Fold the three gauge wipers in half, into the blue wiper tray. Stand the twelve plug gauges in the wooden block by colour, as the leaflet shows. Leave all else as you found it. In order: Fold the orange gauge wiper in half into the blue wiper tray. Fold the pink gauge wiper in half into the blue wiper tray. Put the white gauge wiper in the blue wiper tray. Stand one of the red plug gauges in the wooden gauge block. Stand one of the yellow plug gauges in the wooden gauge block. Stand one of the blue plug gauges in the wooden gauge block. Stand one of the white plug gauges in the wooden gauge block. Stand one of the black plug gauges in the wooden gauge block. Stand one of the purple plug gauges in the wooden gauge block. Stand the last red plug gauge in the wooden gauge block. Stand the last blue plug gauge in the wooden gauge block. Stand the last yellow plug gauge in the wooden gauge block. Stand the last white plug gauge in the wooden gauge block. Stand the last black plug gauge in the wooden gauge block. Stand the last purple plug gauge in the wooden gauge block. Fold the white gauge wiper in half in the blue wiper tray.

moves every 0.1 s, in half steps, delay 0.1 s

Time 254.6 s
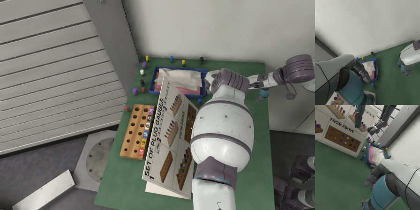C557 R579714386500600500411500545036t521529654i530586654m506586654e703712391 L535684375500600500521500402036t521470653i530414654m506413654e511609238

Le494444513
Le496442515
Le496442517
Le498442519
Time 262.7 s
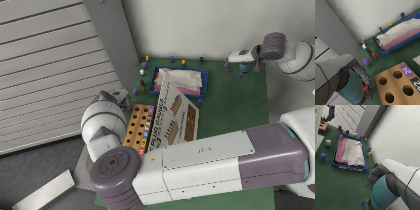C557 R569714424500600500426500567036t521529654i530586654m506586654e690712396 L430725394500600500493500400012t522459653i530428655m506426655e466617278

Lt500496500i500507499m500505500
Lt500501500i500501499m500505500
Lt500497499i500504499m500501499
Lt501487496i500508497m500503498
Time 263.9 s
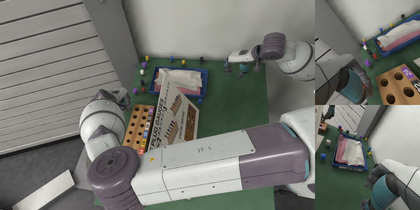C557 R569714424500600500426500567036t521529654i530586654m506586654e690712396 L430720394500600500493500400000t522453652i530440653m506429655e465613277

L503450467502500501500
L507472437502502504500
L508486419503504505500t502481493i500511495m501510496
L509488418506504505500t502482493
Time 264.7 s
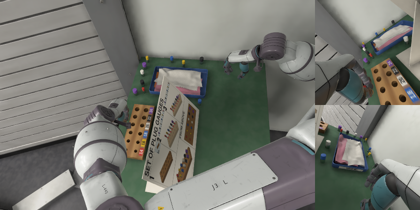C557 R569714424500600500426500567036t521529654i530586654m506586655e690712396 L432711369493600505490504401000t522453652i531440653m506429655e472607251

L504498418502504501500t501482494
L501500419501506498500
L498506419500506497500t502479492i499512495m500511495
L495508422498506499500t502481492i499511495m500510495
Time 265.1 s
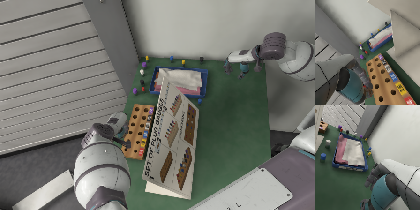C557 R569714424500600500426500567036t521529654i530586654m506586654e690712396 L433711352492600506486505401000t522453653i530440653m506429655e478607237

L496512428500504500500t502481493
L497514439500504500500t501484494i498509496m501509496
L499520463t501488496i499506498m501507497
L498524486t501485495i499508497m501508497
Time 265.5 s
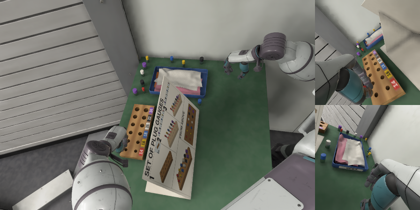C557 R569714424500600500426500567036t521529654i530586654m506586654e690712396 L433713338492599506483505402000t522453652i530440653m505430655e483607228

L498518499t502482494i499511496m501510496
L499508502
Lt502481493
Lt502480493i498511495
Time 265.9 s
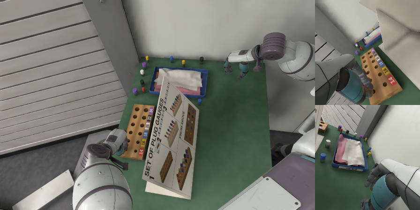C557 R569714424500600500426500567036t521529654i530586654m506586654e690712396 L432717337492600506483505402000t522453653i531441654m505430655e483607228

Lm502510496
hold
L502500501t502480493
L503502505m501511495
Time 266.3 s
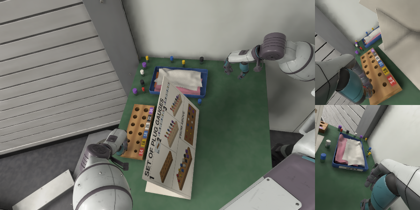C557 R569714424500600500426500567036t521529654i530586654m506586654e690712396 L433716337492600506483505402000t521454653i529441654m506430656e483607228

L505504507
L505506507
L502506504
L500506500
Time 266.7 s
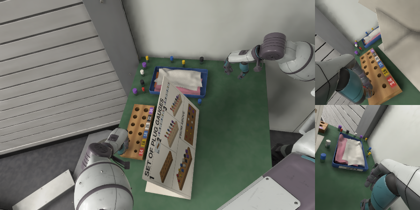C557 R569714424500600500426500567036t521529654i530586654m506586654e690712396 L434717338493600506483504402000t521454653i529441654m506430656e483608229

L498504499
L500504500
L502504501
L500504500
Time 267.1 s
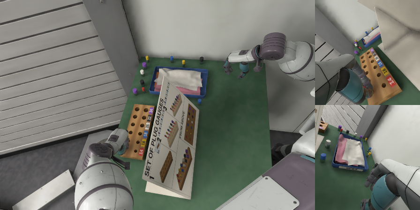C557 R569714424500600500426500567036t521529654i530586654m506586654e690712396 L433718338492600506483505402000t521454653i529441654m506430656e482608229

L500504500
L500506500
L500506500
L500506500
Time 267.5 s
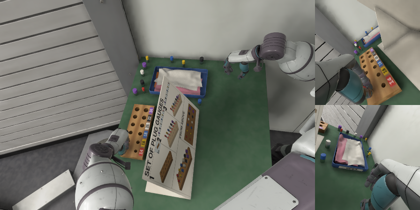C557 R569714424500600500426500567036t521529654i530586654m506586655e690712396 L433720338492600506483505402000t521454653i529441654m506430656e482608230

L500506500
L501508498
L501510498
L500510500
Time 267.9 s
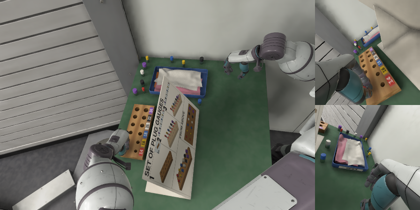C557 R569714424500600500426500567036t521529654i530586654m506586654e690712396 L433721338492600506483505402000t521454653i529441654m506430656e482609230

L498510499
L498508499
L500506500
L500506500
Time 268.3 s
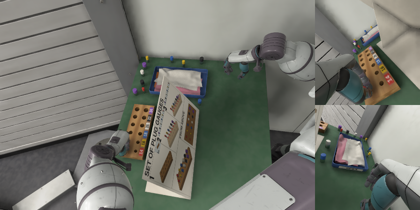C557 R569714424500600500426500567036t521529654i530586654m506586654e690712396 L433723338492600506483505402000t521454653i529441654m506430656e482609231

L500506500
L500506500t503478492i500512495
L500500500t503475491i500513494m501512494
Lt504474490i500514493m501513494
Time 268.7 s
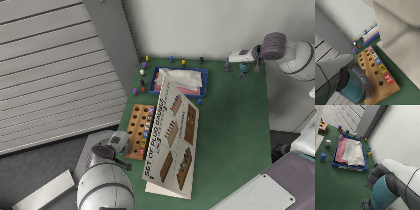C557 R569714424500600500426500567036t521529654i530586654m506586654e690712396 L433723338492600506483505402000t521454653i529441654m506430656e481609231

hold
hold
hold
hold
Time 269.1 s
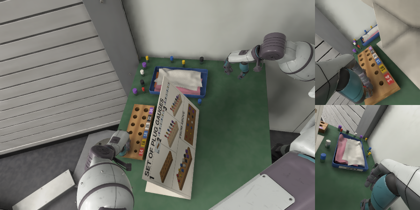C557 R569714424500600500426500567036t521529654i530586654m506586654e690712396 L433723338492600506483505402000t522453653i530441653m506430656e481609231

Lt502481493i499511495m501510495
Lt501493498i499504499m500503499
Lt500501500i500499500m500499500
hold
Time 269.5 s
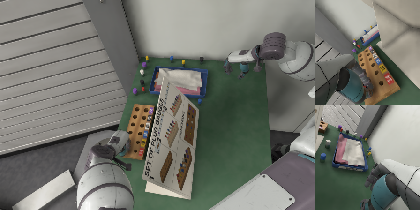C557 R569714424500600500426500567036t521529654i530586654m506586654e690712396 L433723338492600506483505402000t522453653i531441654m505429656e481609231

Lt500501500i500498500m500499500
Li500494502
Lt501501499i500494500m500497499
Lt501505500i500489502m500494499
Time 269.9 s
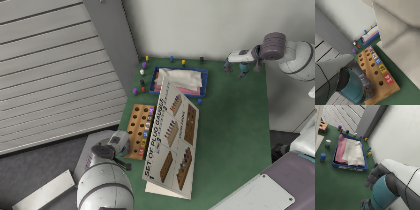C557 R569714424500600500426500567036t521529654i530586654m506586654e690712396 L433723338492600506483505402002t521456653i530441654m505427656e481609231

Lt500509500i500482500m501491498
Lt500509500i500483500m500492499
Li500488500m500496500
Lt500502500
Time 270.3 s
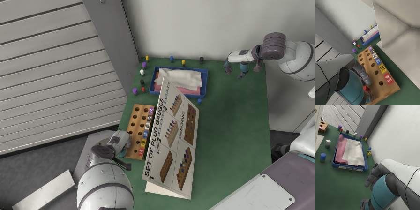C557 R569714424500600500426500567036t521529654i530586654m506586654e690712396 L433723338492600506483505402024t521465653i530423654m506418654e481609231

hold
Lt500499500m500501500
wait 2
L500498500
L500490500
L500480500
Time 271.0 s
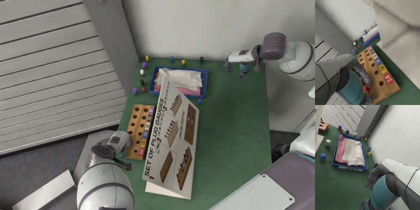C557 R569714424500600500426500567036t521529654i530586654m506586654e690712396 L433723338492600506483504402025t521465653i530419655m506419655e481609231

L500468500
L500462500
L499458504
L498462509
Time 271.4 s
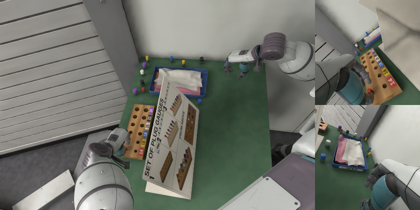C557 R569714424500600500426500567036t521529654i530586654m506586654e690712396 L433715338492600506483505402025t521465653i530419655m506419655e483607228

L499470514
L499478517
hold
L499496504
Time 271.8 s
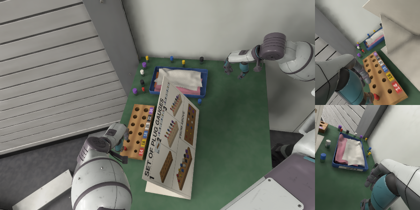C557 R569714424500600500426500567036t521529654i530586654m506586654e690712396 L433710341492600506483505402025t521465653i530419655m506419655e483607228

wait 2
Lt500501501i500497501m500501499
Lt499511503i498485503m500510493
Lt499528502i495470502m501523472
Lt500539500i494460498m502524454
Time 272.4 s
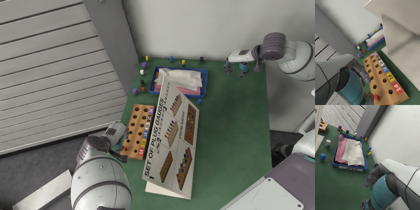C557 R569714424500600500426500567036t521529654i530586654m506586655e690712396 L433710341492600506483505402033t521472655i529410657m506426650e483607228

Lt501536497i493469496m501514456
Lt501523496i497480496m500503470
Li497493497m501500485
Lm501501493
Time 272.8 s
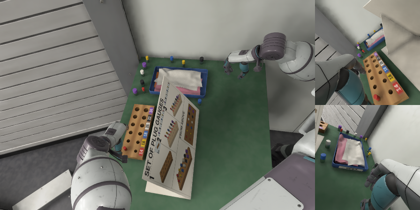C557 R569714424500600500426500567036t521529654i530586654m506586654e690712396 L433710341492600506483505402080t521510653i523373654m508445601e483607228

Lm501501496
L501500508t500497501i499502501
L504496524501498498500t500494501i500504500m500500499
L507494546500496497500t500491501i500508500
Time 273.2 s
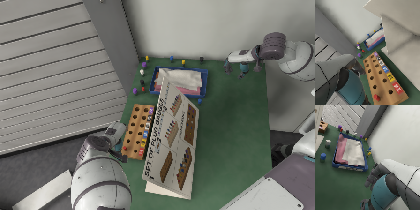C557 R569714424500600500426500567036t521529654i530586654m506586654e690712396 L433710342492600506483505402080t521512652i521376655m509446593e482607229

L509492563500492497500t500490501i500509500
L510490577500490497500t500489500i500510500
L511490586500488497500t500489500i500510500e473498550
L513490590501488496500t500490500i500511500e470496560
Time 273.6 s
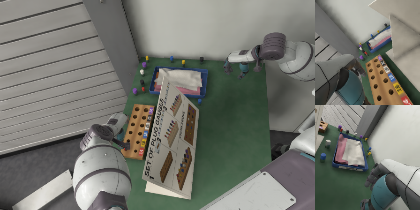C557 R569714424500600500426500567036t521529654i530586654m506586654e690712396 L435708356495600506489505401061t522499654i522389655m509446593e477608238

L515492591501488496500t500490500i500510500
L516494589501488496500t500490500i500511500
L516498589500488497500t500490500i500511500
L516496589500486497500t500491500i501511500
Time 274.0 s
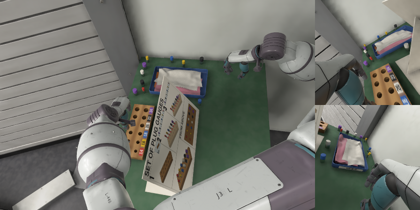C557 R569714424501600500426500567036t521529654i530586654m506586654e690712396 L438707372498600505497505400044t522488654i522401655m509446593e473608248

L516496589501486496500t500491500i501511500
L516498589501486496500t500490500i501506500e477492574
L516500589501486496500t500490500i501506500e479490578
L516500589500486497500t500490500i500504500
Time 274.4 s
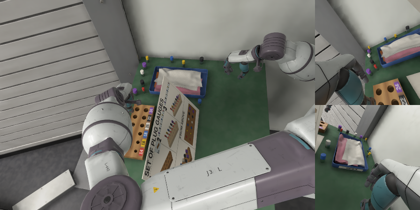C557 R569714424500600500426500567036t521529654i530586654m506586654e690712396 L441707391501600505507505400026t522477654i523413655m509446593e468607262

L519500589500484497500t500496499i500508499m500500499
L519502589501484496500t500500499i500501500m500500501
L517502588501484496500t500498500m500500501
L517502588501484496500t500494499i501505499m500500499e495498583
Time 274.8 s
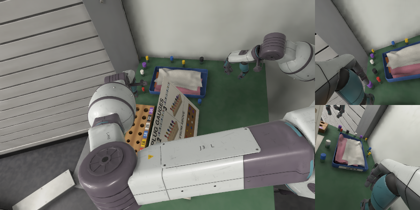C557 R569714424501600500426500567036t521529654i530586654m506586654e690712396 L445707412505600505519504402016t522469653i523419655m509446593e464607283

L517502588501484496500t501484497i502516496m500500496
L517500591501484496500t499500500i500499500m500499500
L519504589501484496500m500500502
L519504589501484496500t499507502e506508582
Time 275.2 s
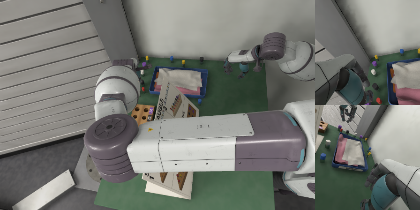C557 R569714424501600500426500567036t521529654i530586654m506586654e690712396 L449707431508599506531503405006t522461652i524424653m509445592e464608300

L516502589501484496500i499496501e510506584
L516504589500486497500
L513506590501486498500
L510508590501486498500
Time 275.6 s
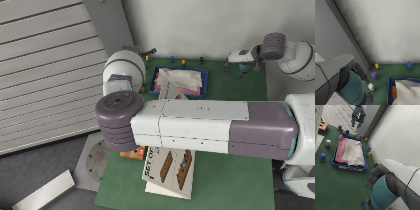C557 R569714424501600500426500567036t521529654i530586654m506586654e690712396 L452707447511599507540502408014t521466653i523417655m509446593e466609314

L507512590501486496500e525518587
L503516589501488496500e530520591
L499520588501488498500
L496524582501488498500
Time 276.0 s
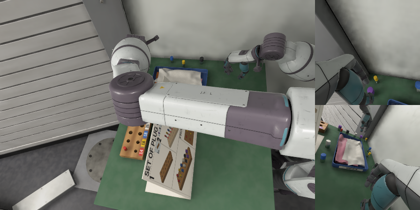C557 R569714424501600500426500567036t521529654i530586654m506586654e690712396 L454710466514599508548500412014t521466653i523417655m509446593e471613332

L498530567501490498500
L499500502497500498500t500499500i500501500
hold
L502504501i500501500
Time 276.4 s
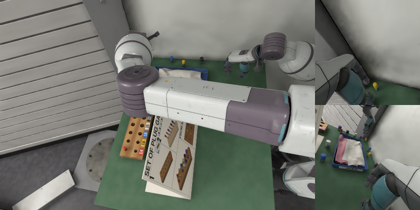C557 R569714424500600500426500567036t521529654i530586654m506586654e690712396 L454711471514599509551501414014t521466653i523417655m509446593e473615337

hold
hold
L502496488496502505500
L507496475493502509500t500501500
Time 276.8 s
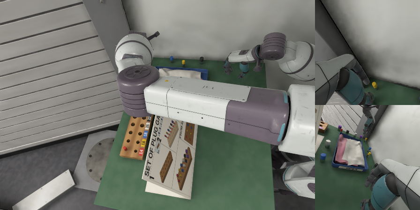C557 R569714424500600500426500567036t521529654i530586654m506586654e690712396 L454711471515599509551500414013t521465653i523418655m509446593e474615338

L513494464490504515500
L516494457488508518500
L516490461488514521500
L516494470489518520500e495470491
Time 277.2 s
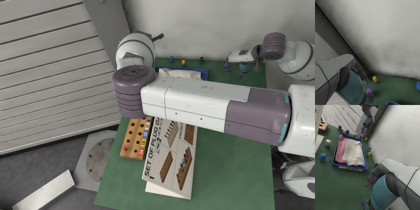C557 R569714424500600500426500567036t521529654i530586654m506586654e690712396 L456710463503600502547500412013t521466653i523418655m509446593e471610333

L512498479490522515500
L508498486493526512500
L507498488494530511500
L506498489497530510500
